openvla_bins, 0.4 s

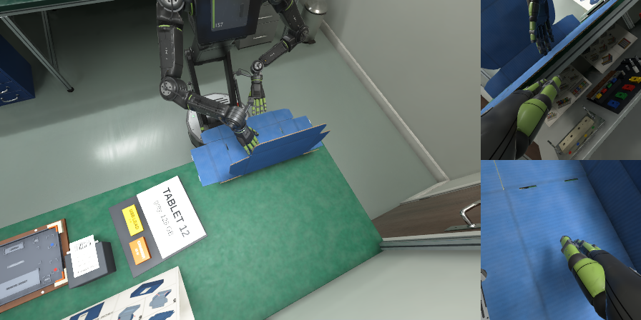R -3 -118 1030, -37 -3 93, 75 57 32, 30, tips 55 104 74, 27 143 97, 7 155 100, -18 145 97, -39 123 85. L 70 -292 1249, -8 74 66, -9 -67 74, 30, tips 56 -104 74, 26 -145 95, 4 -153 102, -18 -145 97, -40 -123 85. Base. Camera 1740, 10 -38 -92

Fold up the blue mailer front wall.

128 128 128 128 128 128 76 128 128 128 128 128 128 127 128 128 128 128 128 128 128 128 128 130 128 128 128 128 81 128 128 128 128 128 128 128 128 128 128 128 128 128 128 128 128 128 128
